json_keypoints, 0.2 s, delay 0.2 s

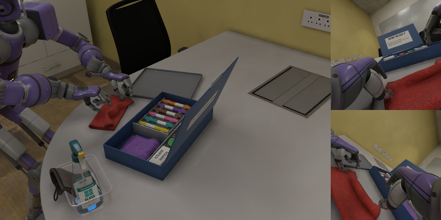R 497 -22 96, 42 19 -89, 75 49 46, 21, tips 15 21 124, 15 72 125, 7 43 74, -10 40 66. L 504 171 32, 48 -32 -82, -87 -2 -50, 22, tips 15 -21 124, 15 -72 126, 6 -43 74, -10 -40 66. Base. Camera 1138 -1020 847, -29 78 -56, 95 32 -4
{"right": {"points": [446.3, -44.5, 202.7, 481.3, -32.0, 86.7, 512.1, -11.9, 105.5], "thumb": [14.9, 21.4, 124.2], "index": [15.5, 72.3, 125.0], "middle": [6.6, 43.3, 73.8], "ring": [-9.8, 40.1, 65.8]}, "left": {"points": [446.9, 209.7, 129.9, 486.3, 170.5, 21.5, 522.6, 171.5, 42.4], "thumb": [15.1, -21.0, 124.3], "index": [15.3, -72.5, 125.6], "middle": [5.8, -43.2, 73.9], "ring": [-10.0, -39.8, 65.6]}, "base": [0.0, 0.0, 0.000]}

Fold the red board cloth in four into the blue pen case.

{"right": {"points": [450.6, -75.1, 196.9, 491.0, -56.3, 83.5, 515.2, -29.2, 104.4], "thumb": [14.9, 20.6, 124.2], "index": [15.4, 72.3, 125.0], "middle": [6.6, 43.2, 73.8], "ring": [-9.8, 39.8, 66.3]}, "left": {"points": [446.9, 209.1, 128.9, 485.1, 169.9, 19.8, 523.9, 171.0, 42.2], "thumb": [15.0, -17.4, 124.7], "index": [14.6, -72.2, 125.4], "middle": [5.7, -43.2, 74.0], "ring": [-10.1, -39.8, 65.7]}}
